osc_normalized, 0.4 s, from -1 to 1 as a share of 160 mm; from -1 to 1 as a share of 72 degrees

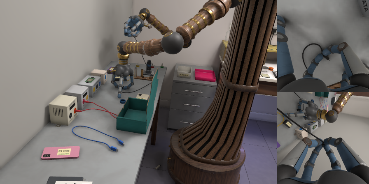R 685 21 1128, 26 88 -39, 62 15 77, 10, tips 0 -14 179, 15 2 179, 0 16 180, -16 -1 179. L 661 253 801, 0 -1 -100, 100 8 0, 5, tips 0 12 163, 141 0 161, 0 -12 163, -141 0 162. Base. Camera 346 1708 1465, 13 -90 -42, -98 -17 5

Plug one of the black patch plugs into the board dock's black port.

[0.002, 0.003, 0.010, 0.000, 0.000, 0.000, 1.00, 0.000, 0.000, 0.000, 0.000, 0.000, 0.000, 0.000, 0.000, 0.000, 0.000, 0.000, 0.000, -0.067, 0.012, 0.215, -0.001, 0.000, 0.096, 0.99, 0.000, 0.000, 0.000, -0.011, 0.000, 0.007, 0.000, 0.000, 0.000, 0.007, 0.000, 0.005, 0.000, 0.000, 0.000]
